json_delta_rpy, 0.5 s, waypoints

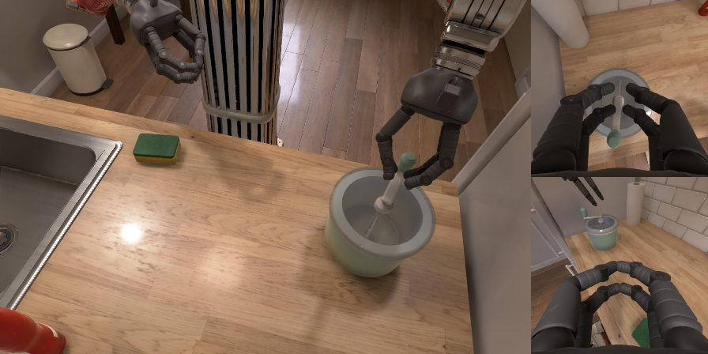R 448 50 233, 47 75 -46, 85 -53 0, 0, tips 18 -8 143, 18 2 143, -18 5 143, -18 -5 142. L 579 430 230, 52 -13 -84, -23 -97 0, 15, tips 18 16 147, 18 -15 147, -18 -13 146, -18 13 146. Camera 926 296 632, -57 -12 -81, -24 97 3

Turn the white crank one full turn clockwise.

{"right": {"position": {"x": 0.5, "y": 0.5, "z": -1.1}, "rotation": {"roll": -0.1, "pitch": 0.1, "yaw": 0.0}, "thumb": {"thumb_x": 0.0, "thumb_y": 4.1, "thumb_z": -1.6}, "index": {"index_x": 0.0, "index_y": -6.6, "index_z": -3.0}, "middle": {"middle_x": 0.0, "middle_y": -8.1, "middle_z": -3.7}, "ring": {"ring_x": 0.0, "ring_y": 7.2, "ring_z": -3.6}}, "left": {"position": {"x": -52.5, "y": 15.9, "z": 2.1}, "rotation": {"roll": 1.8, "pitch": 8.3, "yaw": 16.3}, "grip": 0.21, "thumb": {"thumb_x": 0.0, "thumb_y": 4.6, "thumb_z": 0.2}, "index": {"index_x": 0.0, "index_y": -7.4, "index_z": 0.4}, "middle": {"middle_x": 0.0, "middle_y": -7.1, "middle_z": 0.3}, "ring": {"ring_x": 0.0, "ring_y": 7.6, "ring_z": 0.3}}}
